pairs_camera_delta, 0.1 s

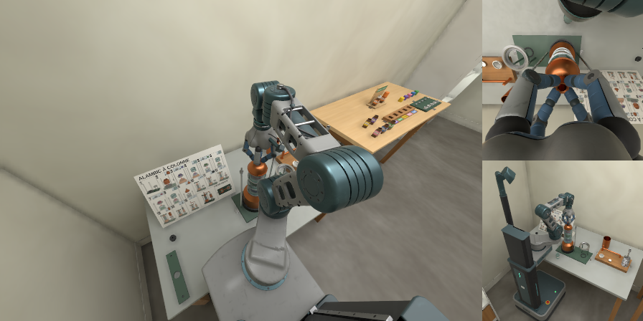R 69 -8 641, 0 66 75, -97 -18 17, 16, tips 0 -18 156, 17 0 156, 0 17 156, -18 0 156. Base. Camera 837, 0 -67 -75

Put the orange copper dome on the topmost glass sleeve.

position x=-1 y=-1 z=+1 rotation rx=+0.0 ry=+0.0 rz=+0.0 grip=-15 thumb thumb_x=+0 thumb_y=+21 thumb_z=-11 index index_x=-41 index_y=+1 index_z=-34 middle middle_x=+0 middle_y=-40 middle_z=-33 ring ring_x=+40 ring_y=+1 ring_z=-33
